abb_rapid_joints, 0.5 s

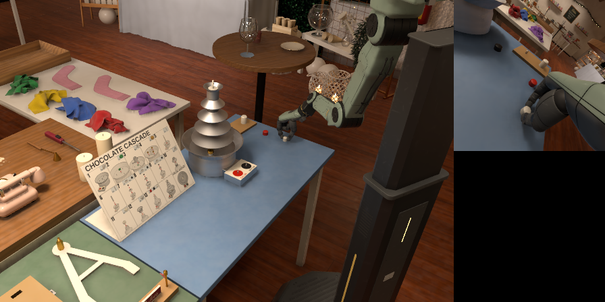R joints 20 16 62 32 -55 -60, 627 -92 23, 0 0 -100, 90 44 0, 5, tips 19 38 148, 22 73 150, 8 52 78, -13 50 70. Torso joints 828. Base. Camera -770 996 1113, 73 -40 -56, -46 -89 3
MoveAbsJ [20.1,16.1,61.5,32.1,-54.5,-59.7], vmax, fine, tool0;
g_MoveTo 5.1;
Set_thumb [19.1,38.3,148.3];
Set_index [21.6,72.7,150.0];
Set_middle [8.4,52.2,78.4];
Set_ring [-13.3,49.7,70.4];
Set_torso [828.2];
Set_base [0.0,0.0,0.0];

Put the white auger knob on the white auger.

MoveAbsJ [17.2,12.9,72.4,28.4,-59.8,-52.2], vmax, fine, tool0;
g_MoveTo 0.0;
Set_thumb [20.5,51.6,145.2];
Set_index [23.5,59.6,145.9];
Set_middle [8.4,54.3,76.0];
Set_ring [-13.3,50.9,67.3];
